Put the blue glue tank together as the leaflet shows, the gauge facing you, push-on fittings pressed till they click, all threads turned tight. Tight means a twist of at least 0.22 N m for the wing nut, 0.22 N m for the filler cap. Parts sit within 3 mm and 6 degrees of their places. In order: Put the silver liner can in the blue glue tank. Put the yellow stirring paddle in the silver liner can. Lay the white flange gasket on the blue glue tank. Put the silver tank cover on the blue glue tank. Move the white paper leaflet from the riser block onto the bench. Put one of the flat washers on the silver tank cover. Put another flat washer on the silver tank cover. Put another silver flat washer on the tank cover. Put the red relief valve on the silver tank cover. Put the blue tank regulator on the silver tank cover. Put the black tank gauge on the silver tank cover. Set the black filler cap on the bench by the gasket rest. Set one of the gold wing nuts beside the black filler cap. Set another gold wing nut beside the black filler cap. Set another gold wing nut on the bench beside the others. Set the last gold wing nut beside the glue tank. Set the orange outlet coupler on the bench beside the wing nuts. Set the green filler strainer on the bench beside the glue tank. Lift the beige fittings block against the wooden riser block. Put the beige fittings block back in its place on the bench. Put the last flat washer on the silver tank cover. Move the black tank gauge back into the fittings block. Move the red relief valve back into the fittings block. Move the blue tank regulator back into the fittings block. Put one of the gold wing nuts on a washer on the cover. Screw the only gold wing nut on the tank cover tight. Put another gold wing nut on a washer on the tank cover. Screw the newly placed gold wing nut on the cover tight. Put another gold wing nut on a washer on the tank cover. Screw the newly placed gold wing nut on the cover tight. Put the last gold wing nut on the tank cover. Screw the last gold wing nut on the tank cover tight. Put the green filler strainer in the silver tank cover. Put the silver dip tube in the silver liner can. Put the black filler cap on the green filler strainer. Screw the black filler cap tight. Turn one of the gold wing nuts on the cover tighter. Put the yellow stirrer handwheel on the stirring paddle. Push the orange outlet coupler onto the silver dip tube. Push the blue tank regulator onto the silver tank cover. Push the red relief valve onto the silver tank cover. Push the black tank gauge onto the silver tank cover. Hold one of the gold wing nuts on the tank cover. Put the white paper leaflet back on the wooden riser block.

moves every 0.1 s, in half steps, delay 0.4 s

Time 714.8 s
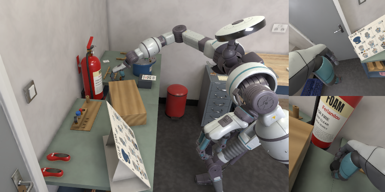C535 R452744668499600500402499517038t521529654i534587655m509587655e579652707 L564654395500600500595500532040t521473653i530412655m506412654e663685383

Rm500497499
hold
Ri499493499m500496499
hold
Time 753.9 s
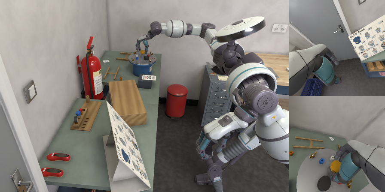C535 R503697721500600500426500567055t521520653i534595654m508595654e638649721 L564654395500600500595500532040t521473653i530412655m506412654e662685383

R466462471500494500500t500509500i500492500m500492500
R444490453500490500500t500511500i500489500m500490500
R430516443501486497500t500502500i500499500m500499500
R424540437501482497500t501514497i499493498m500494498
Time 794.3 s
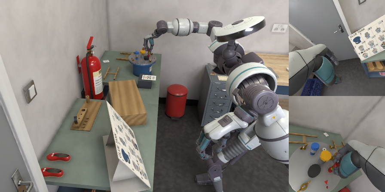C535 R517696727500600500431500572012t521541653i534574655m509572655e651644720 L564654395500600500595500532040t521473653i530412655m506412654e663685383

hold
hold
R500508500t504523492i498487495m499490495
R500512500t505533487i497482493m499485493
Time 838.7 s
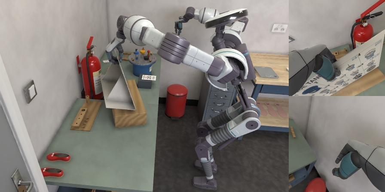C535 R591683810497600503460496592009t521537653i523579655m509554593e714640746 L464656586525596510595473518000t522452652i530434654m507435653e535593485

L554498511491500522500
L553500510491500522500
L547500507493498520500e510480506
L530500505
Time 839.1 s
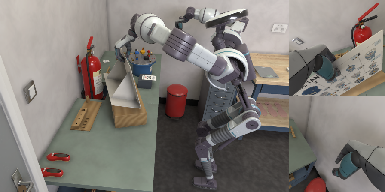C535 R592683810497600503460496592009t521537653i523579655m509554593e714640746 L474654587510599505597489520000t522452652i530434654m507435653e540589482

L511498502
L500500500499500499500
hold
hold
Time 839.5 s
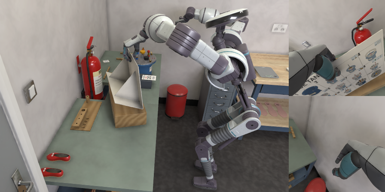C535 R592683810497600503460496592009t521537653i523579655m509554593e714640746 L484654589495600500598505520000t522452652i530434654m507435653e543584483

L501502499
L501508499
L500512500
L500510500
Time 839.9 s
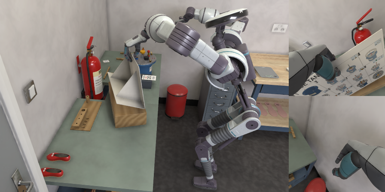C535 R592683810497600503460496592009t521537653i523579655m509554593e714640746 L484654589495600499598505521000t522452652i530434654m507434653e543583484

L500510500
L500510500
L500510500
L501510501
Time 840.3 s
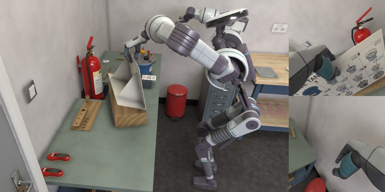C535 R592683810497600503460496592009t521537653i523579655m509554593e714640746 L485656589495600499598505520000t522452652i530434654m507435653e543584484

L500510500
L500510500
L500510500
L500510500
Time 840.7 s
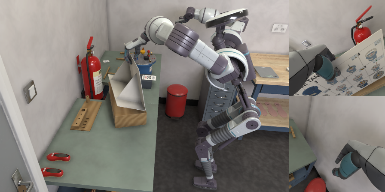C535 R592683810497600503460496592009t521537653i523579655m509554593e714640746 L484658589495600499598505520000t522452652i530434654m507434653e542584484

L500498500
hold
hold
hold
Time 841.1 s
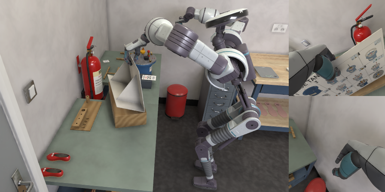C535 R592683810497600503460496592009t521537653i523579655m509554593e714640746 L484661589495600499598505521000t522452652i530434654m507434653e541585484

hold
hold
L484502497501500493500
L464504492503500484500
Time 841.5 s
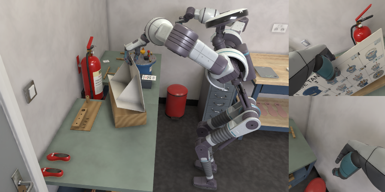C535 R592683810497600503460496592009t521537653i523579655m509554593e714640746 L484661589495600499598505521000t522452652i530434654m507434653e541585484

L447510488506500478500
L441514488506500476500
L443516489506500476500
L447518490504500477500
L451520492503500479500e474530509
L457520491504500480500e475528510
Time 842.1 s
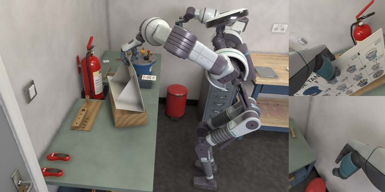C535 R592683810497600503460496592009t521537653i523579655m509554593e714640746 L479662588504600501598496520000t522452652i530434654m507434653e540587483

L464518492503500484500e481522510
L476512494502500489500
L489506498t501484495i500511496
hold
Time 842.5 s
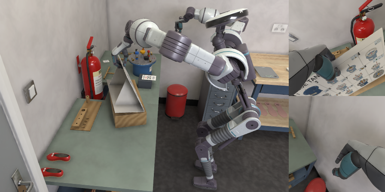C535 R592683810497600503460496592009t521537653i523579655m509554593e714640746 L468665586521598504595478520000t522452652i530434654m507434653e535592485

hold
hold
Lt500488496i499508497m500506497
Lt500496499i500503499m500502499
